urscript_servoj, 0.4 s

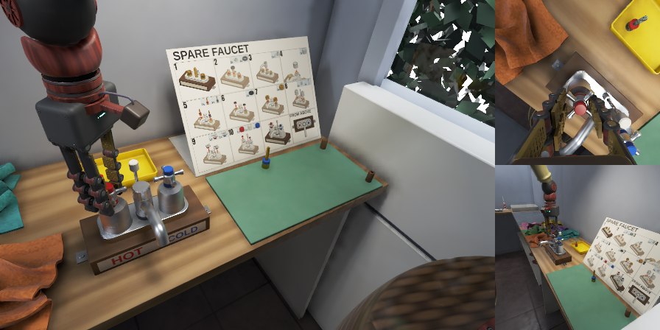R joints -44 21 38 88 0 32 -22, 437 386 995, 1 0 -100, 91 -42 1, 35. Torso joints 380. Camera 57 256 1350, 76 -20 -62, -19 -98 9
servoj([-0.7602, 0.3710, 0.6570, 1.5392, -0.0052, 0.5611, -0.3757])
rq_move(188)
set_torso([0.380])

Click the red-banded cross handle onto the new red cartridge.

servoj([-0.7611, 0.3696, 0.6567, 1.5397, -0.0081, 0.5621, -0.3732])
rq_move(154)
